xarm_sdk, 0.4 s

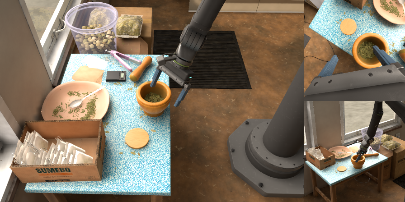R 354 483 140, 7 46 -89, 100 1 9, 110. Camera -98 977 859, 48 -45 -75, -69 -72 0
arm.set_servo_cartesian([353.8, 482.8, 140.3, 174.4, -27.1, 93.1])
arm.set_gripper_position(850)

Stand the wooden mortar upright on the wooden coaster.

arm.set_servo_cartesian([354.3, 482.3, 108.6, 174.7, -26.9, 93.0])
arm.set_gripper_position(541)
